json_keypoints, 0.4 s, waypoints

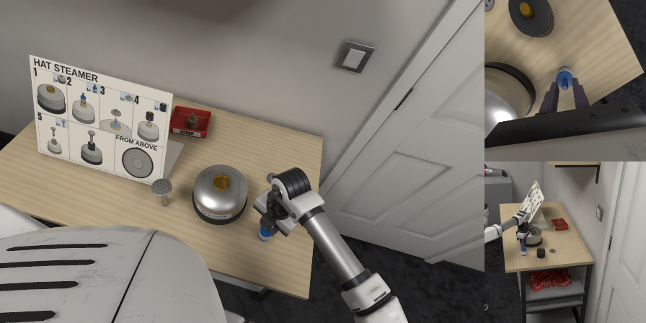R 539 -75 870, 0 0 -100, -30 -96 0, 26. Base. Camera 223 -55 1548, 57 17 -81, 44 -89 12
{"arm": {"points": [539.2, -74.8, 990.1, 546.1, -53.1, 870.0, 532.4, -97.4, 870.2]}, "base": [0.0, 0.0, 0.000]}

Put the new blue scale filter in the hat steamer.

{"arm": {"points": [538.6, -74.7, 979.9, 545.9, -53.1, 859.9, 532.2, -97.3, 860.0]}}
